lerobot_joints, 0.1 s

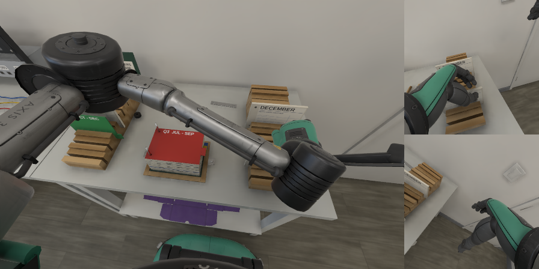R joints 116 105 -84 126 -93 76 -158, 404 -404 258, 1 1 -100, 100 0 1, 96, tips 15 -12 123, 21 106 124, 4 106 125, -13 107 122, -28 104 102. L joints 95 4 -100 118 29 -86 133, 372 -193 130, 17 -48 -86, -99 -8 -15, 17, tips 15 -31 125, 24 -63 125, 6 -62 125, -10 -40 66, -21 -39 59. Torso joints 224. Base. Head 8 45. Camera 143 11 465, 59 10 -80, 14 -99 -2
{"right_j1.pos": 115.8, "right_j2.pos": 105.3, "right_j3.pos": -83.7, "right_j4.pos": 126.0, "right_j5.pos": -92.9, "right_j6.pos": 75.8, "right_j7.pos": -158.5, "right_grip.pos": 100, "right_thumb_x.pos": 15.0, "right_thumb_y.pos": -12.0, "right_thumb_z.pos": 123.1, "right_index_x.pos": 21.1, "right_index_y.pos": 105.6, "right_index_z.pos": 124.2, "right_middle_x.pos": 4.0, "right_middle_y.pos": 106.3, "right_middle_z.pos": 125.3, "right_ring_x.pos": -12.5, "right_ring_y.pos": 106.7, "right_ring_z.pos": 121.6, "right_little_x.pos": -28.1, "right_little_y.pos": 104.4, "right_little_z.pos": 102.2, "left_j1.pos": 95.4, "left_j2.pos": 3.9, "left_j3.pos": -99.5, "left_j4.pos": 118.0, "left_j5.pos": 29.0, "left_j6.pos": -85.9, "left_j7.pos": 132.9, "left_grip.pos": 18, "left_thumb_x.pos": 14.9, "left_thumb_y.pos": -30.7, "left_thumb_z.pos": 124.6, "left_index_x.pos": 24.0, "left_index_y.pos": -62.7, "left_index_z.pos": 125.5, "left_middle_x.pos": 6.1, "left_middle_y.pos": -62.3, "left_middle_z.pos": 125.0, "left_ring_x.pos": -9.8, "left_ring_y.pos": -39.9, "left_ring_z.pos": 65.8, "left_little_x.pos": -21.4, "left_little_y.pos": -39.2, "left_little_z.pos": 59.3, "t1.pos": 223.6, "forward.pos": 0.0, "left.pos": 0.0, "turn_left.pos": 0.0, "pan.pos": 7.9, "tilt.pos": 45.0}

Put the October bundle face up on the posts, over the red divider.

{"right_j1.pos": 115.8, "right_j2.pos": 105.3, "right_j3.pos": -83.7, "right_j4.pos": 126.0, "right_j5.pos": -92.9, "right_j6.pos": 75.8, "right_j7.pos": -158.5, "right_grip.pos": 100, "right_thumb_x.pos": 14.9, "right_thumb_y.pos": -12.0, "right_thumb_z.pos": 123.1, "right_index_x.pos": 21.1, "right_index_y.pos": 105.6, "right_index_z.pos": 124.3, "right_middle_x.pos": 3.9, "right_middle_y.pos": 106.3, "right_middle_z.pos": 125.3, "right_ring_x.pos": -12.6, "right_ring_y.pos": 106.7, "right_ring_z.pos": 121.6, "right_little_x.pos": -28.2, "right_little_y.pos": 104.3, "right_little_z.pos": 102.2, "left_j1.pos": 94.0, "left_j2.pos": 3.9, "left_j3.pos": -101.1, "left_j4.pos": 117.5, "left_j5.pos": 27.0, "left_j6.pos": -85.3, "left_j7.pos": 133.7, "left_grip.pos": 18, "left_thumb_x.pos": 15.1, "left_thumb_y.pos": -31.3, "left_thumb_z.pos": 124.6, "left_index_x.pos": 24.0, "left_index_y.pos": -63.2, "left_index_z.pos": 125.5, "left_middle_x.pos": 6.1, "left_middle_y.pos": -61.5, "left_middle_z.pos": 124.9, "left_ring_x.pos": -9.9, "left_ring_y.pos": -39.9, "left_ring_z.pos": 65.6, "left_little_x.pos": -21.4, "left_little_y.pos": -38.4, "left_little_z.pos": 58.7, "t1.pos": 223.6, "forward.pos": 0.2, "left.pos": 0.2, "turn_left.pos": 0.0, "pan.pos": 8.0, "tilt.pos": 44.9}
